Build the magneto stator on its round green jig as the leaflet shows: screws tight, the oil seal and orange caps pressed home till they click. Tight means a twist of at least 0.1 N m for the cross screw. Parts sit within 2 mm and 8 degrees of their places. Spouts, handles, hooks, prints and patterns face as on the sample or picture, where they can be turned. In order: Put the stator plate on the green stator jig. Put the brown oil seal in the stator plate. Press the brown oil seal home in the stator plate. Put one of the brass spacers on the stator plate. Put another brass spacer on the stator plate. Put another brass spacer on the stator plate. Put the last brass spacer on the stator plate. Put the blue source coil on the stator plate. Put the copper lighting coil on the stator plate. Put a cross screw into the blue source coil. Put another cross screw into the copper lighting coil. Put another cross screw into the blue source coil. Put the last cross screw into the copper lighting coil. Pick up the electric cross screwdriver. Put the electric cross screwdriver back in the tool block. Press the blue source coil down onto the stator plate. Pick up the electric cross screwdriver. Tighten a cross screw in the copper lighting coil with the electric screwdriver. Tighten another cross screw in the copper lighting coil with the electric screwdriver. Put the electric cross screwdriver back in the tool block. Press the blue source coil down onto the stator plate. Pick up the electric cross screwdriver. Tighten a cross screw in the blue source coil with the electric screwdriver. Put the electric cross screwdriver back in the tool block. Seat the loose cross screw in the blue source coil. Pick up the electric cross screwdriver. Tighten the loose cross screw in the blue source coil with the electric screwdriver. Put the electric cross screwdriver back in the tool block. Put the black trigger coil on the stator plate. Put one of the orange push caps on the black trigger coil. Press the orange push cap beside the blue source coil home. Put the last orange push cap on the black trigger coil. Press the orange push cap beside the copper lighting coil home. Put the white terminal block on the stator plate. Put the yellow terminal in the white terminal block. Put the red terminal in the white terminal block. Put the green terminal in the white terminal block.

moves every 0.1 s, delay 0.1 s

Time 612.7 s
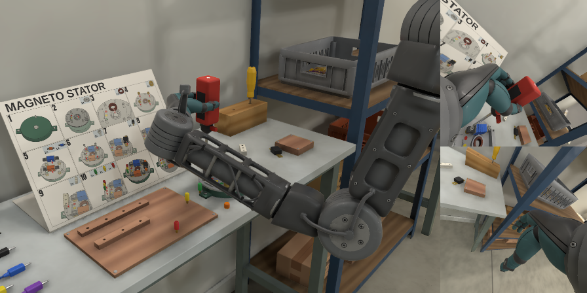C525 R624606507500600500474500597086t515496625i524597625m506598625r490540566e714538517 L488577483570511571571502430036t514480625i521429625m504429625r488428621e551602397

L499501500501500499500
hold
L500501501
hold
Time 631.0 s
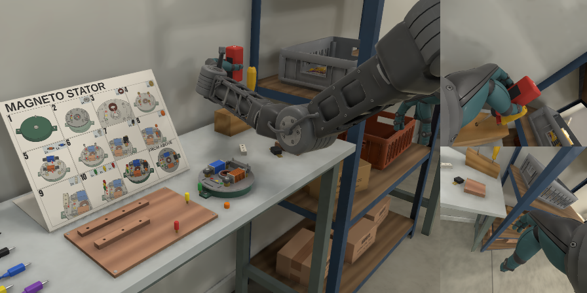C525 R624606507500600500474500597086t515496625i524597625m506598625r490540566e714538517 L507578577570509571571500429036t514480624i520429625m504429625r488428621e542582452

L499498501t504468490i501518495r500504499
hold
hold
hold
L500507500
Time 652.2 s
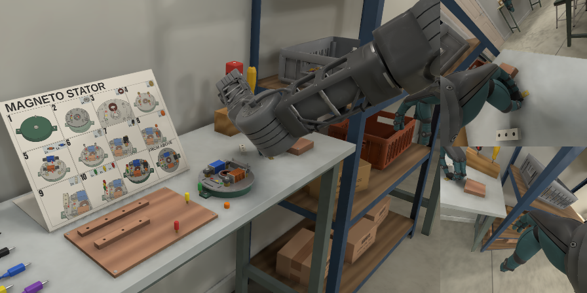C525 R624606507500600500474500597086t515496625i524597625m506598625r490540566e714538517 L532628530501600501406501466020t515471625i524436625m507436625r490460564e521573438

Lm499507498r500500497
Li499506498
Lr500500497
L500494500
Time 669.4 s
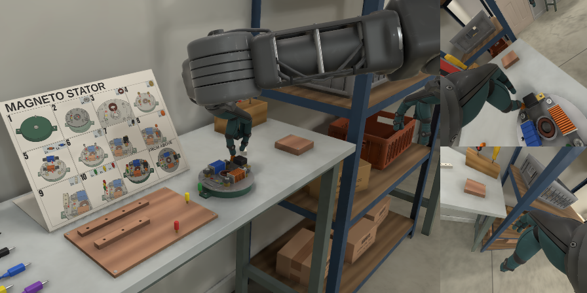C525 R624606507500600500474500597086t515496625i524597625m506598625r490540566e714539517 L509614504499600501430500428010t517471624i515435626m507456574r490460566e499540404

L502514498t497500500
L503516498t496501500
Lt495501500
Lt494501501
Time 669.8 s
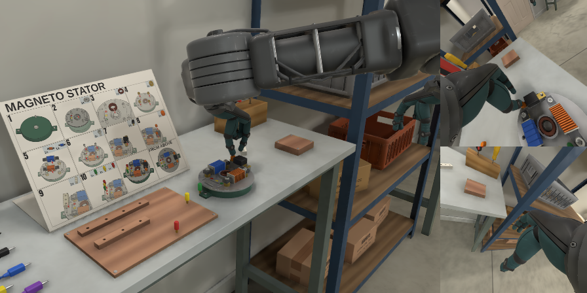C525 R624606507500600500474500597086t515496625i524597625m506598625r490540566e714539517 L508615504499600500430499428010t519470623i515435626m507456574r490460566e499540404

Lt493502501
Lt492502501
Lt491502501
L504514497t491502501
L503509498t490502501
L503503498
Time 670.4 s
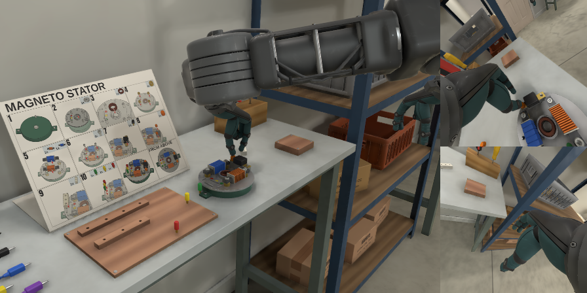C525 R624606507500600500474500597086t515496625i524597625m506598625r490540566e714539517 L509615504499600500430499428010t517471624i515435626m507456574r490460566e499540404

L502496499t491502500
L500491500t493502500
L499491500t501500500
Lt506499500
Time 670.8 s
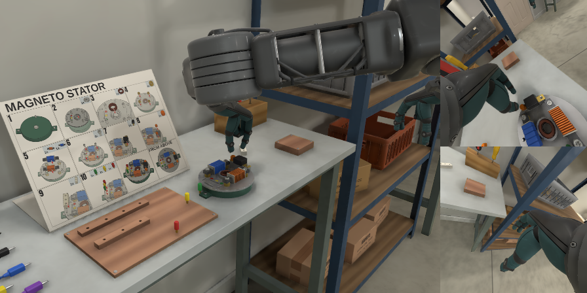C525 R624606507500600500474500597086t515496625i524597625m506598625r490540566e714539517 L509612504499600501430500429012t509473625i515435626m507456574r490460566e498539403

hold
Lt504499500
L500499500
L500495500
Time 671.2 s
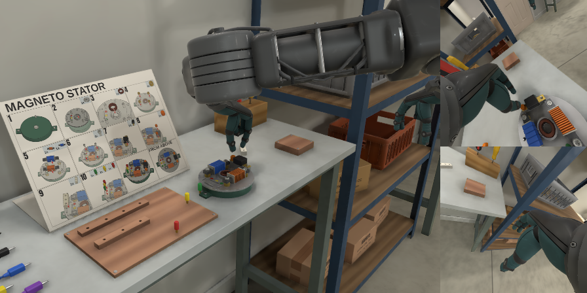C525 R624606507500600500474500597086t515496625i524597625m506598625r490540566e714539517 L509612503500600501430500429010t515471625i515435626m507456574r490460566e498539403

L500492500
L500494501
hold
L500500500
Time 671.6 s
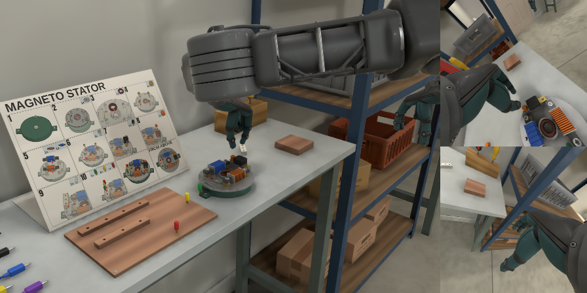C525 R624606507500600500474500597086t515496625i524597625m506598625r490540566e714539517 L509609504500600501430500429010t515471625i515435626m507456574r490460566e498538403

hold
B500500501
L500500500 B500500509
B500500523
B500500540
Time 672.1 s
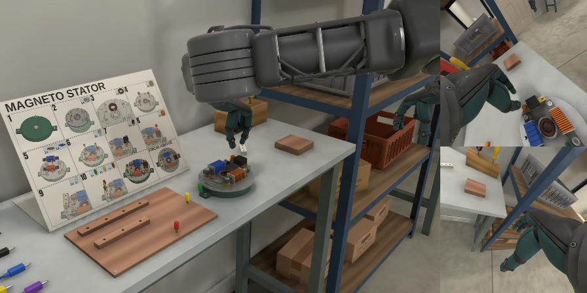C525 R623606507500600500473500596086t515496625i524597625m506598625r490540566e711539519 L508609501500600501431501427010t515471625i515435626m507456574r490460566e499538399

B500500554
B500500564
B500500569
B500500570
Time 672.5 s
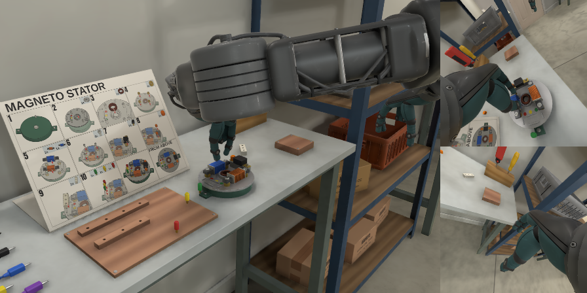C525 R607606503500600500457500590086t515496625i524597625m506598625r490540566e690539529 L495609478499600501444500417010t515471625i515435626m507456574r490460566e503538373

B500500566
B500500559
B500500547
B500500532
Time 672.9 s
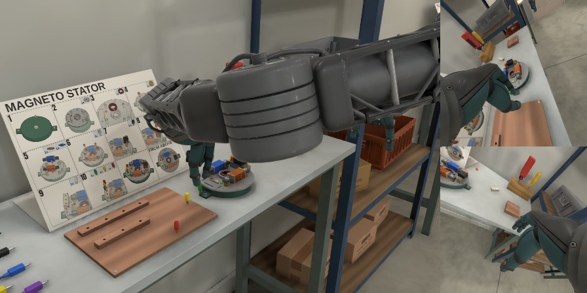C525 R591606494500600500441500581086t515496625i524597625m506598625r490540566e669539536 L485609449499600501461501408010t515471625i515435626m507456574r490460566e512538349

B500500515
hold
hold
hold
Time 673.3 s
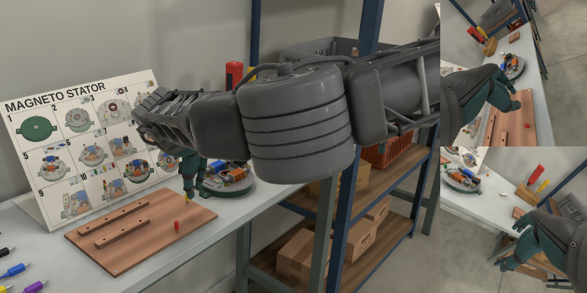C525 R588606492500600500438500578086t515496625i524597625m506598625r490540566e666539537 L484609443499600501464501407010t515471625i515435626m507456574r490460566e514538346

hold
L500488500t500501500i500498500
L500476501
L499469502
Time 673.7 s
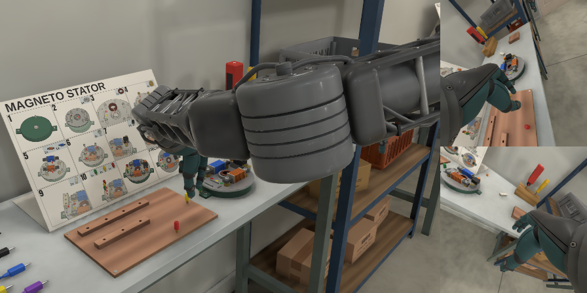C525 R588606492500600500438500578086t515496625i524597625m506598625r490540566e666539537 L484606443499600501464501407011t515472625i515435626m507456574r490460566e514536345

L498468505500499501500
L497472518500496502500
L495479533500492504500
L494489546500490506500
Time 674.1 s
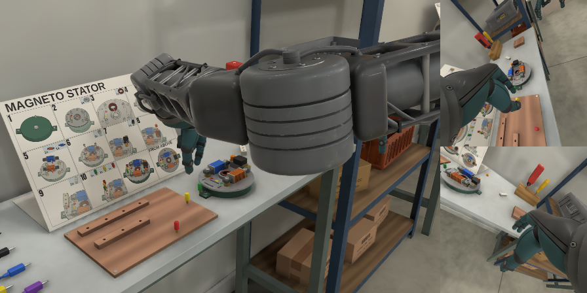C525 R588606492500600500438500578086t515496625i524597625m506598625r490540566e666539537 L483594448497600501468500405012t515472625i515434626m507456574r490460566e513536348

L493496552500489507500
L493500553501489507500
L493501553501489508500
L493501553500488508500e493509544
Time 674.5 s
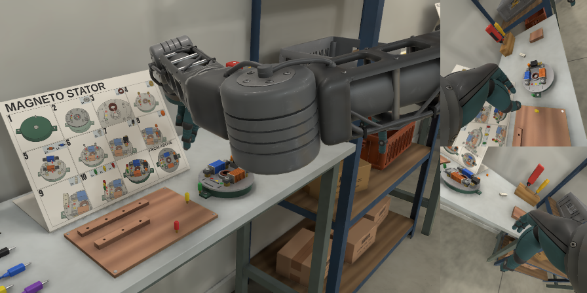C525 R588606492500600500438500578086t515496625i524597625m506598625r490540566e666539537 L479592469488599500484498401012t515472625i515434626m507456574r490460566e509543365

L493501554501488508500e495508547
L492501554501488508500e498508549
L492502554501488508500e501506551
L493501554500489508500
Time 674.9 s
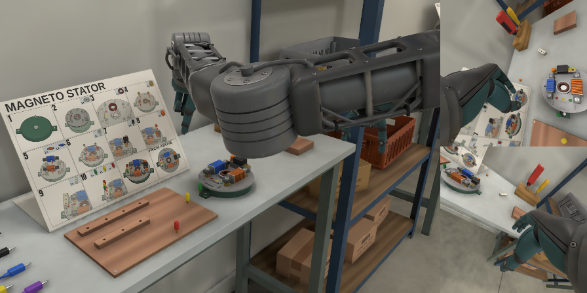C525 R588606492500600500438500578086t515496625i524597625m506598625r490540566e666539537 L476592492478598497502497400012t515472625i515434626m507456574r490460566e508546386

L493501553500489508500
L493506551501489508500
L493511546501490507500
L495521537500492506500
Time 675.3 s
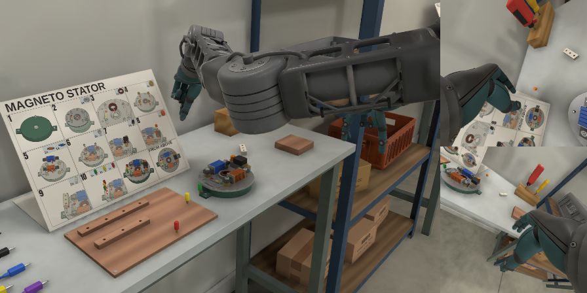C525 R588606492500600500438500578086t515496625i524597625m506598625r490540566e666539537 L473594514469595493519499402012t515472625i515434626m507456574r490460566e513548409

L496527527500494505500
L497532515500496503500
L498533507
L499532503
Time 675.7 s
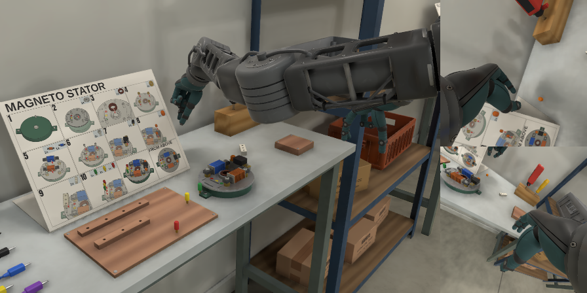C525 R588606492500600500438500578086t515496625i524597625m506598625r490540566e666539537 L471605524466593490527500404012t515472625i515434626m507456574r490460566e520551420

L500531501
L500529499501500501500
L500529499e506508504
L500527500
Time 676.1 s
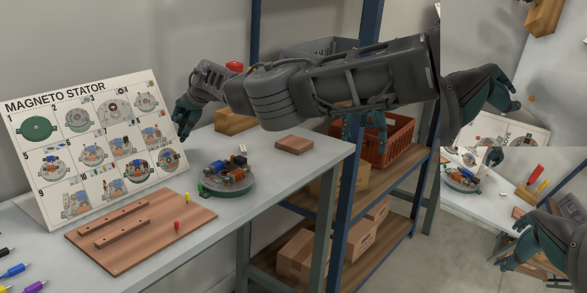C525 R588606492500600500438500578086t515496625i524597625m506598625r490540566e666539537 L471617524465593490527500404012t515472625i515434626m507456574r490460566e522555422

L500522500
L501513500
L500505499
L499500500
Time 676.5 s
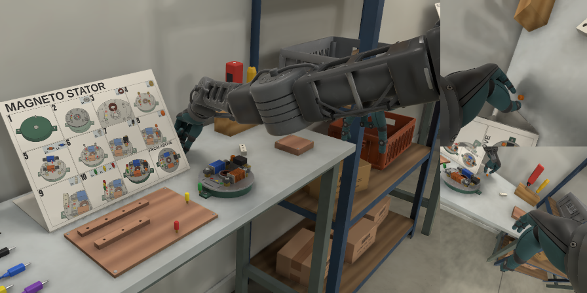C525 R588606492500600500438500578086t515496625i524597625m506598625r490540566e666539537 L471626524465593491527501404012t515472625i515434626m507456574r490460566e525558424

hold
hold
hold
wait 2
L500504501
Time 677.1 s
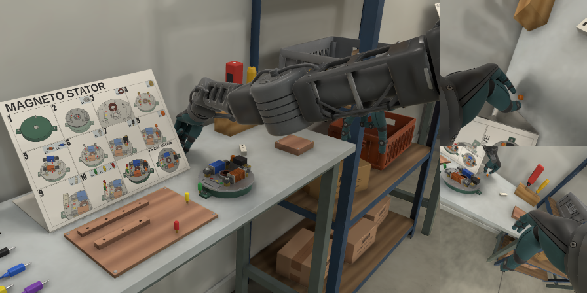C525 R588606492500600500438500578086t515496625i524597625m506598625r490540566e666539537 L471626524465593491527501404012t515472625i515434626m507456574r490460566e525558424

L500507501
L501508501
L500506500
L500504500
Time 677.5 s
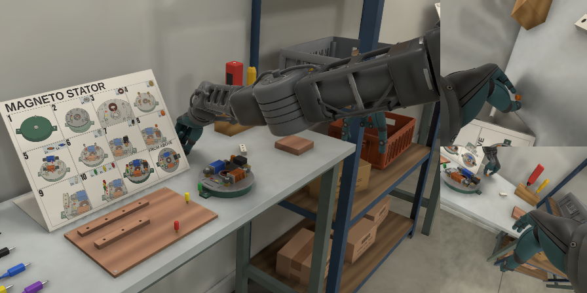C525 R588606492500600500438500578086t515496625i524597625m506598625r490540566e666539537 L471629525465593491527501404012t515472625i515434626m507456574r490460566e527559426

hold
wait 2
Lt500494500i500505500
hold
Lt500494500i500506500
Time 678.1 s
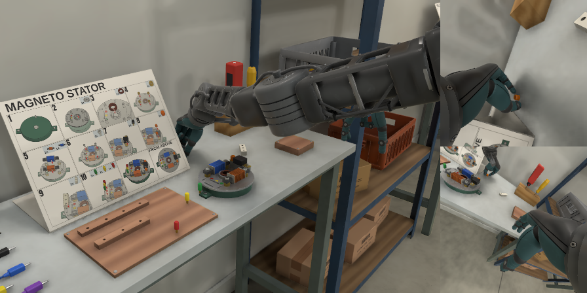C525 R588606492500600500438500578086t515496625i524597625m506598625r490540566e666539537 L471629525465593491527501404009t515470625i515436626m507456574r490460566e527559426

Lt500494500i500506500
Lt500495500i501506500
Lt500498499i500504499
Lt501497498i501505498m500500499r500500499
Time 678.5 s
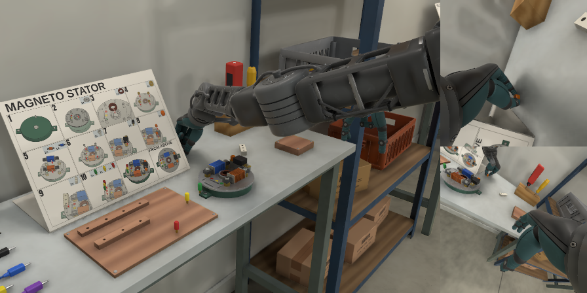C525 R588606492500600500438500578086t515496625i524597625m506598625r490540566e666539537 L471629525465593491527501404002t515465625i515440626m507456574r490460566e527559426

Lt501496498i501504498m500500498r500500498
Lt501496499m500500497r500500497
Li500503499
hold
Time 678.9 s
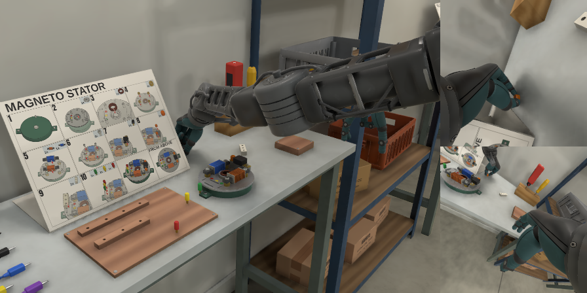C525 R588606492500600500438500578086t515496625i524597625m506598625r490540566e666539537 L471629525465593491527501404002t515465624i516441625m507456572r490460564e527559426

hold
L500488500
L501476499500501500500
L503467496500503500500
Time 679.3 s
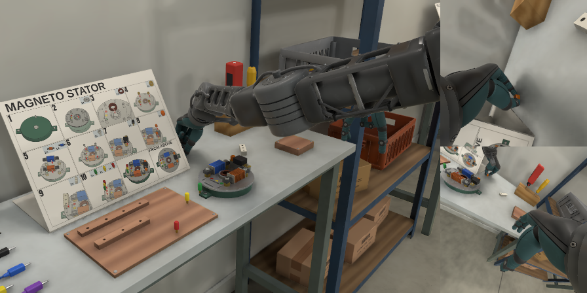C525 R588606492500600500438500578086t515496625i524597625m506598625r490540566e666539537 L472626525465593491527501404002t515465625i516441625m507456571r490460563e525557424

L508465492500506500500
L516468487500511500500
L523474482500515499500e479491462
L527483478499517499500
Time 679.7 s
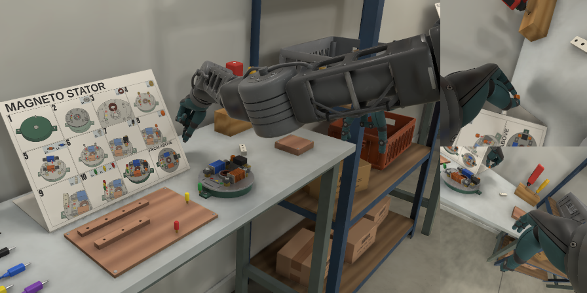C525 R588606492500600500438500578086t515496625i524597625m506598625r490540566e666539537 L476612521463593496515501401002t515465625i516441625m507456571r490460563e516554410

L528489476499519500500
L528496477500519500500
L528499477500519499500
L528500477500519499500
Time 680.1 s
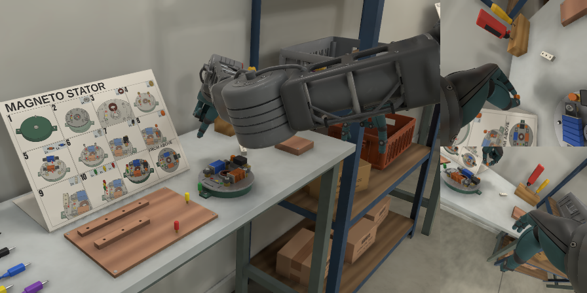C525 R588606492500600500438500578086t515496625i524597625m506598625r490540566e666539537 L488607511463593505488501401002t515465625i516441625m507456571r490460563e511553395

L527500477500519499500
L527501478500519499500
L527501478500519499500
L527500477500519500500
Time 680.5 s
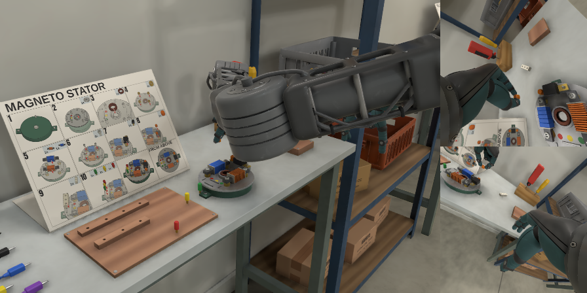C525 R588606492500600500438500578086t515496625i524597625m506598625r490540566e666539537 L500607502466593516461501408002t515465625i516441625m507456571r490460563e509552383

L527500477500519500500
L527504478500518499500
L525509480500517499500e500497485
L517516486499512500500
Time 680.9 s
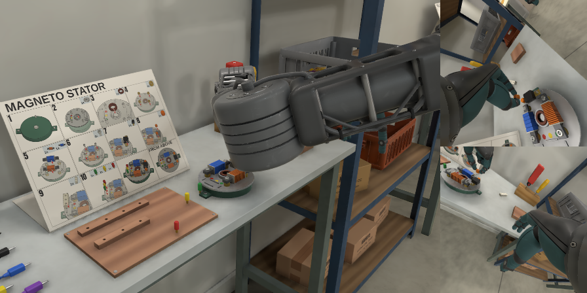C525 R588606492500600500438500578086t515496625i524597625m506598625r490540566e666539537 L511608493471592525438501422002t515465625i516441625m507456571r490460563e509550375

L508520493499506500500
L503515498
hold
hold
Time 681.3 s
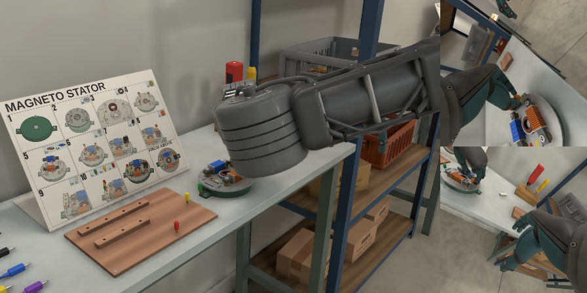C525 R588606492500600500438500578086t515496625i524597625m506598625r490540566e666539537 L515614490473592527431501427002t515465625i516441625m507456571r490460563e510552374

hold
L500500500
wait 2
L500501500
L500503500
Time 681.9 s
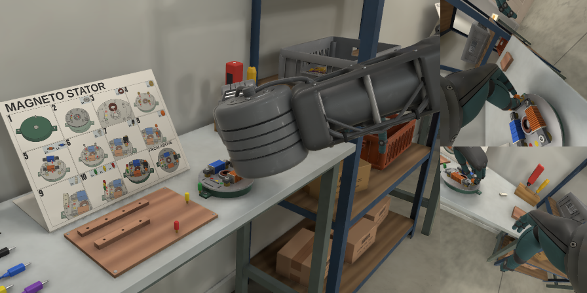C525 R588606492500600500438500578086t515496625i524597625m506598625r490540566e666539537 L515614490473593526431501427002t515465625i516441625m507456571r490460563e510552374

L500504500
L500503499
L500503499
L500504500
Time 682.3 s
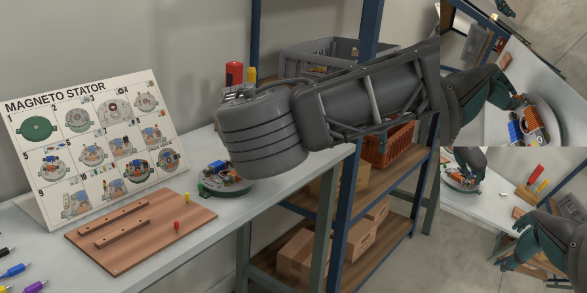C525 R588606492500600500438500578086t515496625i524597625m506598625r490540566e666539537 L515616490473593526431501427002t515465625i516441625m507456571r490460563e510552374

hold
L500502500
hold
hold
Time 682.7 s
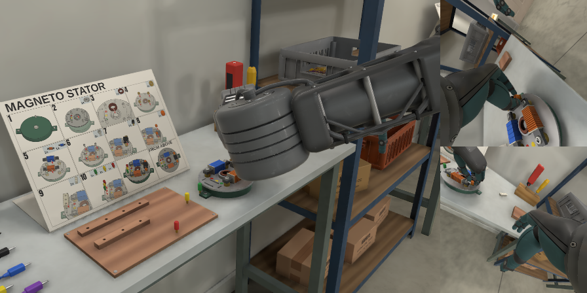C525 R588606492500600500438500578086t515496625i524597625m506598625r490540566e666539537 L515617490473593526431501427002t515465625i516441625m507456571r490460563e510553375

hold
Lt500498500i500501500
Lt500501500i500501500
Lt500502500i500498500
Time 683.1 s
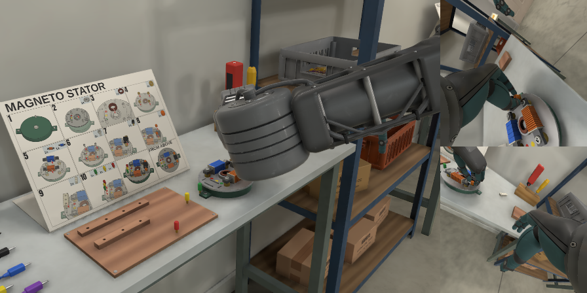C525 R588606492500600500438500578086t515496625i524597625m506598625r490540566e666539537 L515617490473593526431501427003t515466625i516440626m507456571r490460563e510553375

L500499500t500504500i499496500
L500494500t500505500i499495500
L500489500499500499500m500500501r500500501
L501491503495500495500i500498500m500500502r500500502
